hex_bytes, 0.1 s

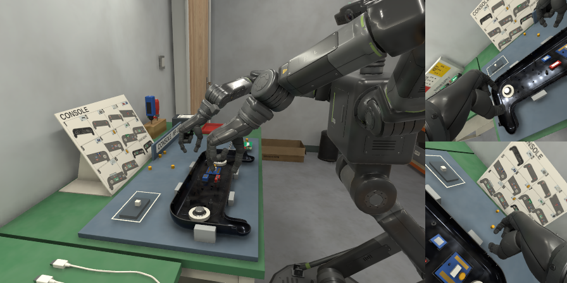R -82 331 885, 1 100 0, -100 1 -8, 13, tips 15 27 124, 15 67 125, 6 43 74, -10 40 66, -22 40 58. L 29 262 573, 0 100 0, 98 0 -20, 25, tips 15 -19 125, 15 -74 126, 7 -44 74, -10 -40 66, -21 -39 60. Base. Camera 428, 0 32 95, 100 -1 0

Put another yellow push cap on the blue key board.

7DD8EB853800800800DC1800800800800800800800800800800800800800800800800800800800800800BE0800800800800800800800800800800800800800800800800800800
